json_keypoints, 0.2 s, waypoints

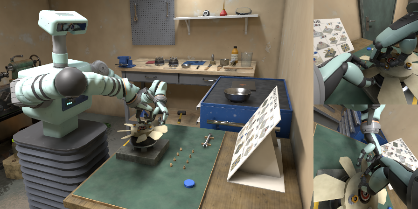R 433 36 137, 0 -2 -100, 73 68 -1, 2, tips 15 29 90, 15 50 92, 5 37 53. L 463 75 120, -26 -59 -76, -92 40 0, 20, tips 13 -16 105, 12 -61 106, 5 -36 62. Base. Camera 885 -912 583, -37 87 -32, 93 37 -4
{"right": {"points": [433.0, 38.1, 257.0, 424.5, 28.4, 137.2, 440.8, 43.5, 136.9], "thumb": [15.0, 28.6, 90.2], "index": [15.2, 49.6, 91.9], "middle": [5.5, 37.4, 53.0]}, "left": {"points": [493.9, 145.7, 212.1, 444.9, 82.7, 120.3, 481.7, 66.7, 120.4], "thumb": [12.9, -16.1, 104.8], "index": [12.4, -61.4, 105.8], "middle": [5.4, -36.4, 61.6]}, "base": [0.0, 0.0, 0.000]}

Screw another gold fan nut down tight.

{"right": {"points": [432.2, 37.2, 257.3, 433.3, 23.5, 137.5, 433.2, 48.6, 137.2], "thumb": [15.0, 26.0, 90.2], "index": [15.3, 51.7, 91.8], "middle": [5.5, 37.5, 52.9]}, "left": {"points": [494.1, 145.5, 212.5, 446.3, 82.4, 120.4, 480.0, 67.8, 120.3], "thumb": [12.8, -17.5, 104.7], "index": [12.8, -58.0, 104.8], "middle": [5.3, -36.6, 60.2]}, "base": [0.1, 0.0, -0.001]}
